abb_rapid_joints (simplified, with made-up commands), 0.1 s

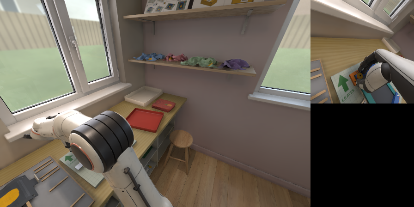R joints -17 21 94 -56 59 64, 705 98 866, 0 1 -100, 77 -64 -1, 30, tips 21 41 176, 34 92 178, 9 92 178, -14 57 94, -31 56 84. Torso joints 359. Base. Camera 8 95 1452, 64 -59 -49, -68 -73 0
MoveAbsJ [-17.3,21.1,93.7,-55.9,58.9,63.5], v10, fine, tool0;
g_MoveTo 29.5;
Set_thumb [20.9,41.2,176.2];
Set_index [33.5,91.6,178.4];
Set_middle [9.2,92.4,177.5];
Set_ring [-13.7,57.0,93.7];
Set_little [-30.5,55.6,84.1];
Set_torso [359.2];
Set_base [0.0,0.0,0.0];

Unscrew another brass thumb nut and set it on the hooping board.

MoveAbsJ [-20.1,28.7,83.0,-63.1,80.6,74.2], v500, fine, tool0;
g_MoveTo 29.4;
Set_thumb [21.0,41.3,176.3];
Set_middle [9.2,91.6,177.6];
Set_ring [-13.8,57.1,93.1];
Set_little [-30.1,55.6,83.9];
Set_base [-0.1,0.1,0.0];
